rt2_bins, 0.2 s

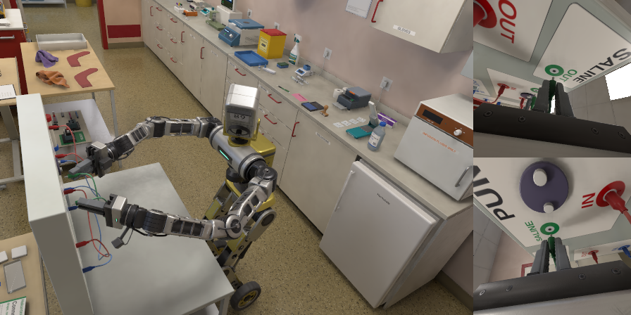R 723 54 455, 89 46 0, 0 0 -100, 12. L 732 196 453, 77 -62 15, 2 26 97, 12. Base. Camera 812 968 1168, -50 -63 -59, -83 55 11

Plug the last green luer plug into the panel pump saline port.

0 133 127 128 128 128 131 254 134 128 128 128 128 128 255 128 128 128
